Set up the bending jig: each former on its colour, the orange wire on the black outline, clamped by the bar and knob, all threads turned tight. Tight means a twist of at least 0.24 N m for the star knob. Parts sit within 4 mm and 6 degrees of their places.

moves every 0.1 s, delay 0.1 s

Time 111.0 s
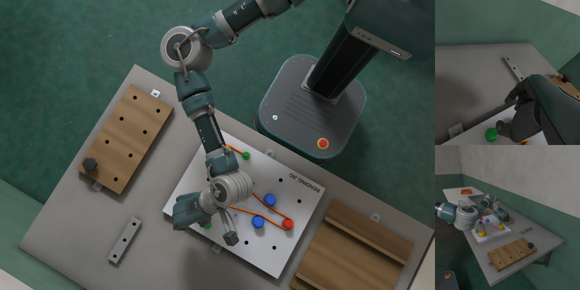C580 R479778246501596472401498489022t515520624i515573625m507544574r490540566l479539559e481729343

R463503499491518501500e502504499
R463502499491518502500
R463502499491518502500
R463502498491518502500
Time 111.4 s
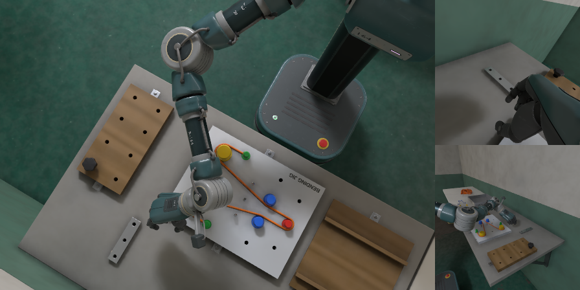C580 R463779244491592461401497515023t515520624i515574625m507544574r490540566l478539560e482730343

R463502498491518502500
R465502498491518502500
R467501499492517501500
R472500499493515501500
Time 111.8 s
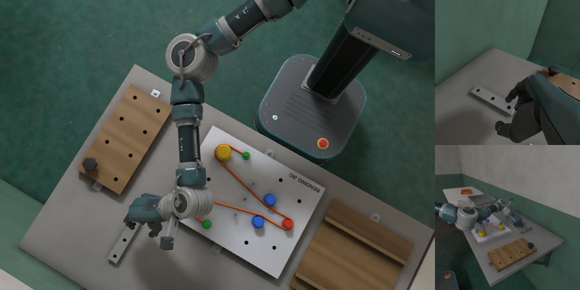C580 R448780243479586454408499540023t515520624i515574625m507544574r490540566l478539560e485732339

R478500499494511501500
R489500499496506501500
hold
hold
